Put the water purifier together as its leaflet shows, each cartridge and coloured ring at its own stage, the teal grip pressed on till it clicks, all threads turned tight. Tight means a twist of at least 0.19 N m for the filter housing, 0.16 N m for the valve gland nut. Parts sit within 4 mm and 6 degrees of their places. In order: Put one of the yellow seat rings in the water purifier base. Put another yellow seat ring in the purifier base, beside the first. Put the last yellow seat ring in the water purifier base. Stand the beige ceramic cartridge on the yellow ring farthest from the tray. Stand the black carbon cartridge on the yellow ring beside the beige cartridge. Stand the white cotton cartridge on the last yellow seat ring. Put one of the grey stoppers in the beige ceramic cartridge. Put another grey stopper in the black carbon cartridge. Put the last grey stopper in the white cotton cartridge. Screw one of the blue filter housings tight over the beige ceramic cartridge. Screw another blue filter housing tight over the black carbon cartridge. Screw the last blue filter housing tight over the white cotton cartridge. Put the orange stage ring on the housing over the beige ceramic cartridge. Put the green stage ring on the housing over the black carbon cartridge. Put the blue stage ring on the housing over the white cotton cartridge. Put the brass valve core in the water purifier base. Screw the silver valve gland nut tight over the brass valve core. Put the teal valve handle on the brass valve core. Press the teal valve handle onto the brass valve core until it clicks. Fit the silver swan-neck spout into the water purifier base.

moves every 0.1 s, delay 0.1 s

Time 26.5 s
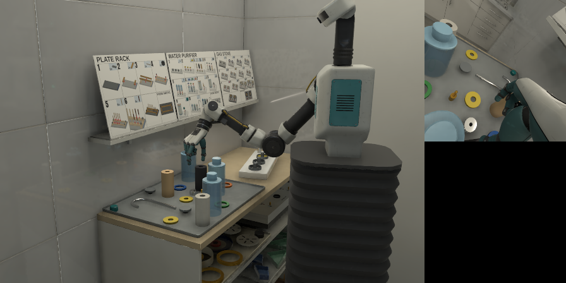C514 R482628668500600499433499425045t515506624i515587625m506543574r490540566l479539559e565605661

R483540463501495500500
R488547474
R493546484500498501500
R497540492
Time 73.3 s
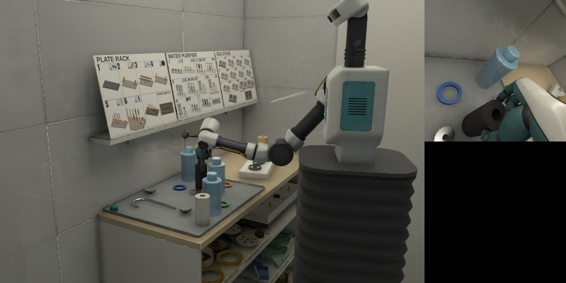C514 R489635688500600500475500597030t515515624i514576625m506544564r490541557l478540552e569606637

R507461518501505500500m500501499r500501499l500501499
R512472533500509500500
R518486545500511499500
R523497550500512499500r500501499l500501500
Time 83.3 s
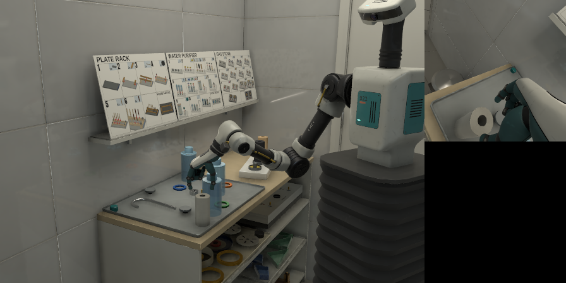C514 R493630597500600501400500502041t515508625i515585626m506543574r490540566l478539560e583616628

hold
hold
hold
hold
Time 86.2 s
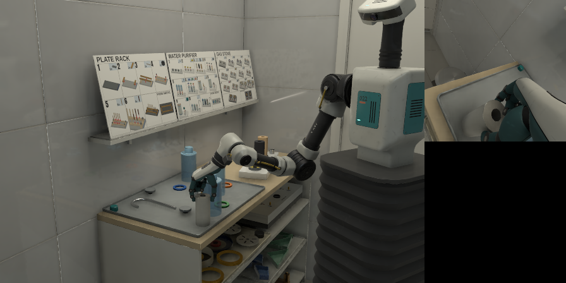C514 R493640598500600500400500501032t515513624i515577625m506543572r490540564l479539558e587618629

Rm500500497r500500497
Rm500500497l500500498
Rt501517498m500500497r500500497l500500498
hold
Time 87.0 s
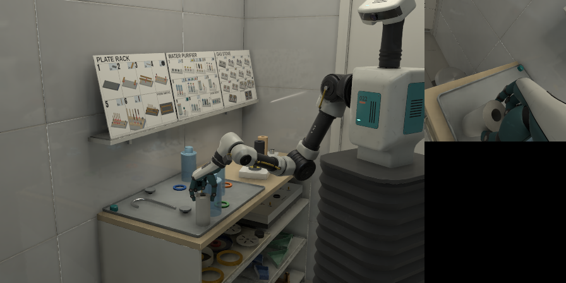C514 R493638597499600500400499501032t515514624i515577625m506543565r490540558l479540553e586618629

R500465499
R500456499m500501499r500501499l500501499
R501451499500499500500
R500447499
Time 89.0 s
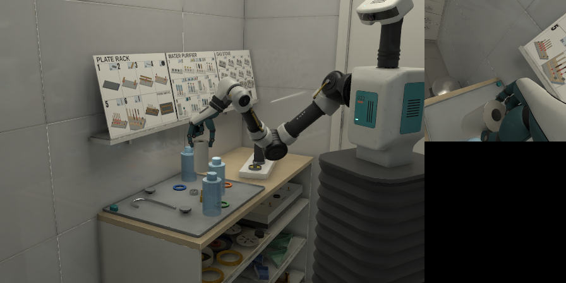C514 R493591614500600500400500496033t515514624i515577625m506545562r490543556l478542550e565600646

B485470439
B483468432
B481465424
B481463422
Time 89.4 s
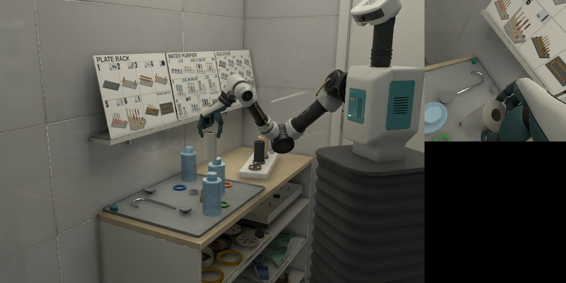C514 R504592657500600500401500516033t515514624i515577625m506545562r490543556l478542550e580600673

B480462420
B480463421
B481465425
B483467430
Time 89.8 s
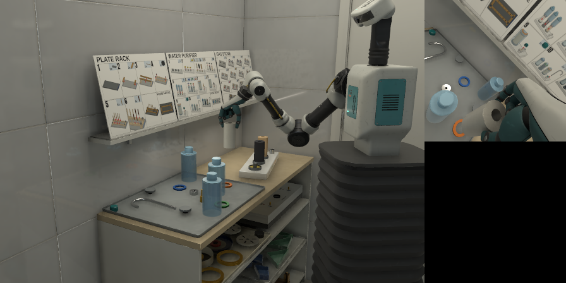C514 R527592704500600500407500538033t515514624i515577625m506545562r490543556l478542550e605601701

B485470436
B487474444
B489480456
B492485468
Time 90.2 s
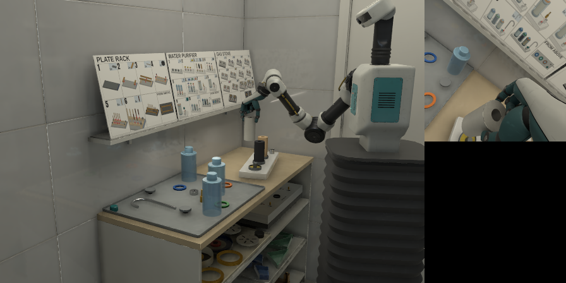C514 R551591732500600500415500552033t515514624i515577625m506545562r490543556l478542550e626601716

B495490480
hold
hold
hold
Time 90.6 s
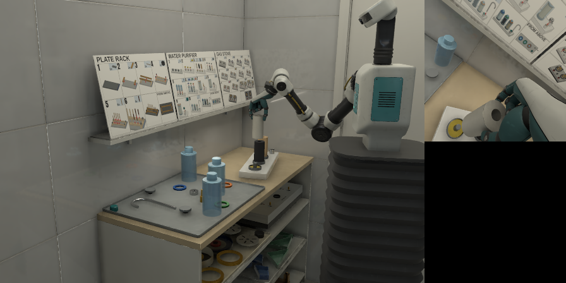C514 R556591738500600500417500555033t515514624i515577625m506545562r490543556l478542550e631601719

R499499499
hold
hold
hold
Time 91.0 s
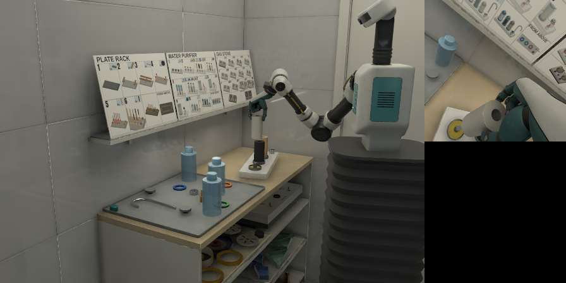C514 R556591738500600500417500555033t515514624i515577625m506545562r490543556l478542550e632601720

hold
hold
R500508499
R500519501500499500500
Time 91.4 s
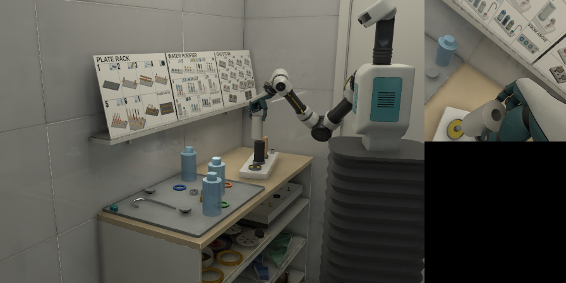C514 R556592738500600500417500555033t515514624i515577625m506545562r490543556l478542550e632601720

R499532502500498500500
R497539501501497500500
R497543499501497500500
R498543498501497500500
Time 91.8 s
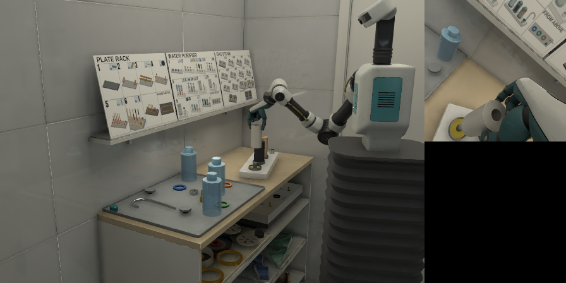C514 R555608739500600501415500552033t515514624i515577625m506545562r490543556l478542550e640606717

R499535498
R499525499
R500512499
R500504499
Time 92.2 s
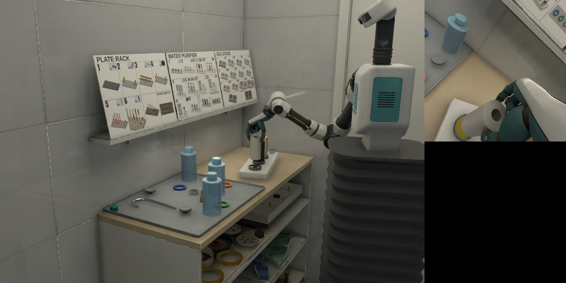C514 R555619739500600501414500551033t515514624i515577625m506545562r490543556l478542550e644610713

hold
hold
R500505499
R500512499
R501517498
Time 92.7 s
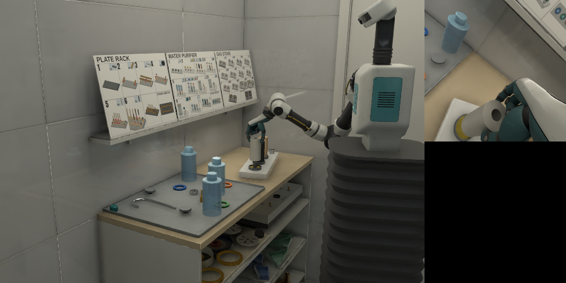C514 R554621739500600501414499551033t515514624i515577625m506545562r490543556l478542550e645611712

R500516498
R500514499
R500512499
R501507499
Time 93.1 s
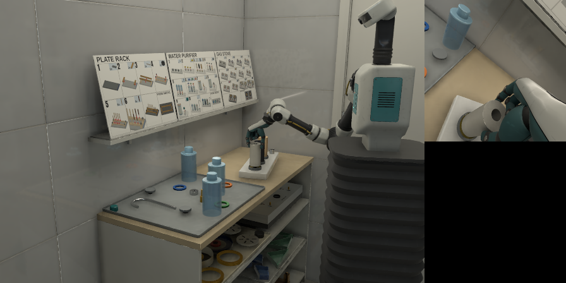C514 R554628739500600501414500551033t515514624i515577625m506545562r490543556l478542550e647613710

hold
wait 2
Rt500509499i501492499
Rt499500500i500499500
Rt500498500i500502500
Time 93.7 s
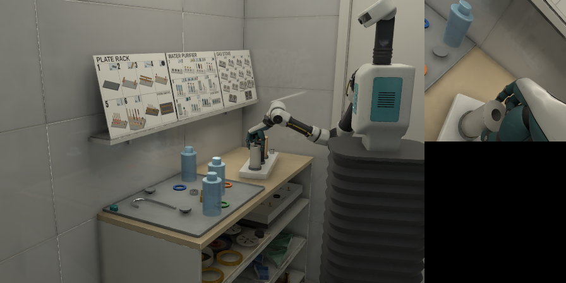C514 R555629739500600501414500551033t515513624i515578625m506545562r490543556l478542550e647613709

Rt500496500i500504500
Rt500494500i500508500m500499503r500499502l500499501
Rm500499506r500497503l501498505
Rt500498500i500504500r500498506l500498504
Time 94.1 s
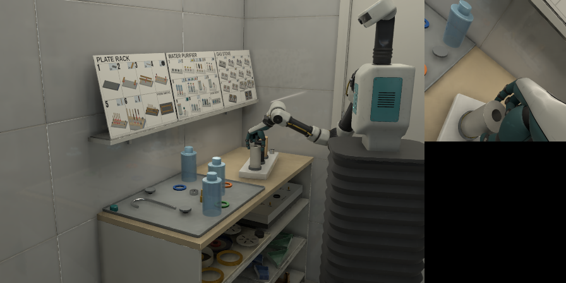C514 R555629739500600501414499551042t515507624i515585625m506544565r490542557l478541552e647613709

Rm500500506r500499504l501498506
R500492499t501505500i501495500m500500507r500500507l501499505
R500480499t501519499i502482499m500499504r500500503l501500503
R490473495500499500500t501507500i501494500m500500503r500500504l500500502
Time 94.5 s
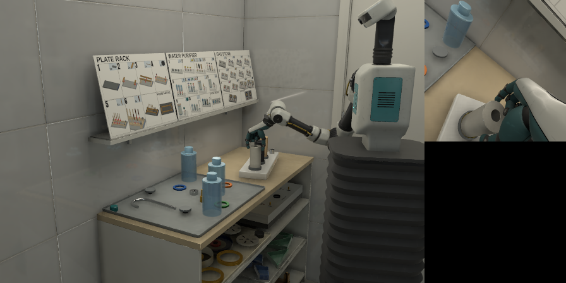C514 R555626739500600501414499551035t515512624i515580625m506544573r490540564l479539558e647612711

R473476489500497500500t501520497i501481497m500500499r500500499l500500499
R456487483500495500500t500496500i499505500m500500501r500500502l500500501
R448501481500493500500m500500501
R448514482500492500500i499513501
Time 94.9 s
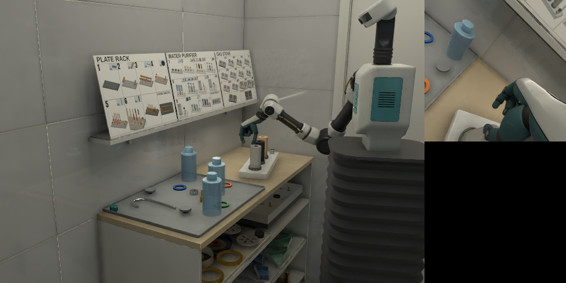C514 R540621734500600501411500546030t515516624i515578625m506543573r490540566l479539559e628612700

R451523484500491500500t500495500
R454527484500490500500t500499500
R456529482500490501500
R456529478500490501500
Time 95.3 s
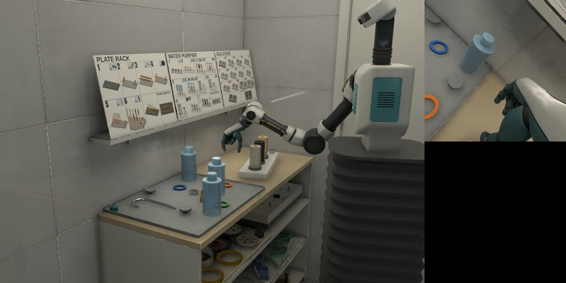C514 R521632727501600500406501533037t515511624i515583625m506544574r490541566l479539559e613608690

R457529476500490501500
R457528474501490501500
R459529474501491501500
R465528477500492501500
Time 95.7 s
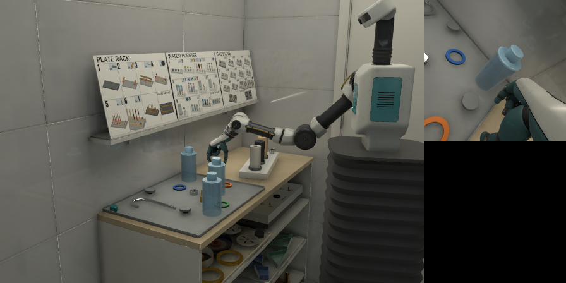C514 R503643717501600500402501520037t515511624i515583625m506544574r490541566l479539559e600600683

R475525484500495501500
R486518491500497501500
R495508496
hold
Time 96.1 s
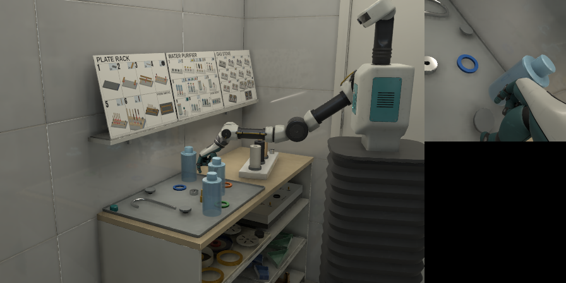C514 R496651712501600500401501514037t515511624i515583625m506544574r490541566l479539559e593593681

R502499500
hold
hold
hold
hold
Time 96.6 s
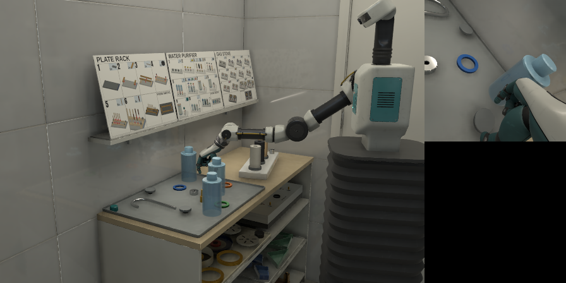C514 R496651713500600500401500514037t515511624i515583625m506544574r490541566l479539559e593593681

R502499500
hold
R502498499
hold
hold
